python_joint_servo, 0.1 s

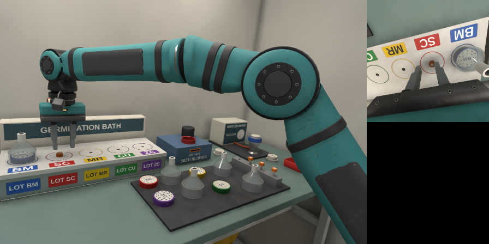R joints -31 34 62 0 84 33, 856 469 108, 0 0 -100, 4 100 0, 34. Base. Camera 138 582 354, 78 -59 -22, -58 -81 9
arm.servo_j([-0.533, 0.591, 1.082, -0.002, 1.463, 0.576])
arm.gripper.move(0.034)
base.move(0.000, 0.000, 0.000)

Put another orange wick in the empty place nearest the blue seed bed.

arm.servo_j([-0.487, 0.489, 1.235, -0.002, 1.412, 0.529])
